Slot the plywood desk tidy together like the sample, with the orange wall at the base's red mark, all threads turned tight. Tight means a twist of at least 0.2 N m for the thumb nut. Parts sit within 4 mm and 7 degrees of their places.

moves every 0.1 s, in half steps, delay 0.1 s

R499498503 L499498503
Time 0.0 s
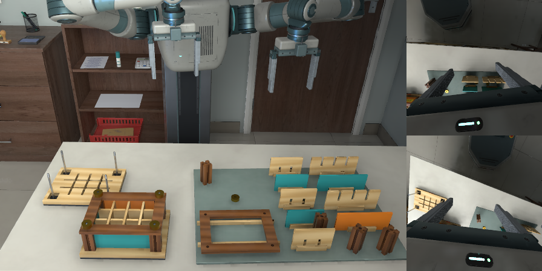C532 R485626548500600500598500520128e401571557 L581638551500600500598500521128e639582613

B501500497
B503501490
B505503479
R497500499 B508505468
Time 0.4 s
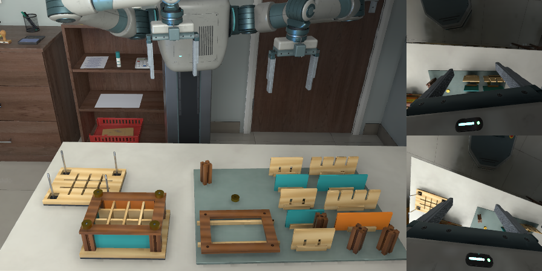C532 R481626548500600500599500517128e398571559 L578638548500600500598500517128e637582607

B510506459
B513506450
B515507442
B517508435
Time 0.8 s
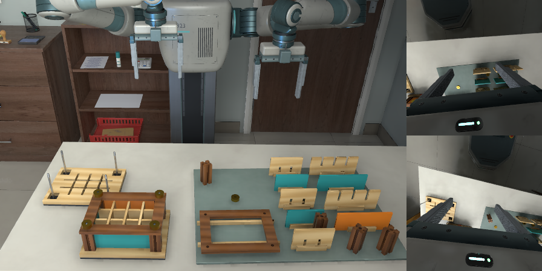C532 R463626546500600500600500500128e385571570 L558638529500600500600500500128e629582582

B518509430
B519509425
B520509422
B521510420
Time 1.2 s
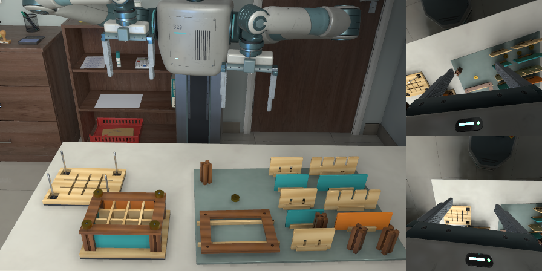C532 R439626549500600500597500477128e369571589 L528638511500600500597500478128e609582547

B521510420
B520509422
B519509425
B518509429
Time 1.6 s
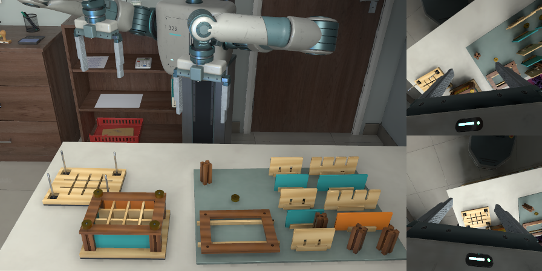C532 R419626556500600501591500458128e357571613 L498638500500600500591500458128e581582515

B517508434
B515507441
B513506449
B510505458
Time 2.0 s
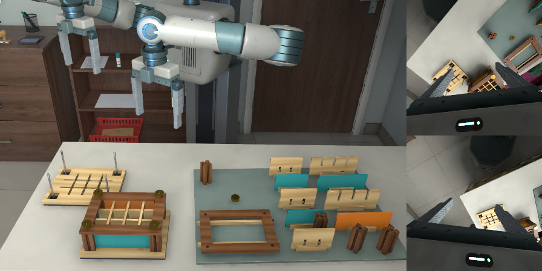C532 R400626566500600500581500441128e352571633 L467638496500600500581500441128e554582496

B508504467
B506503477
B503502488
hold
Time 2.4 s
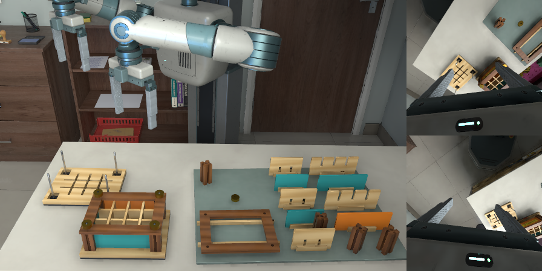C532 R395626570500600500577500436128e350571641 L458638496500600500577500436128e542582490

hold
hold
hold
hold
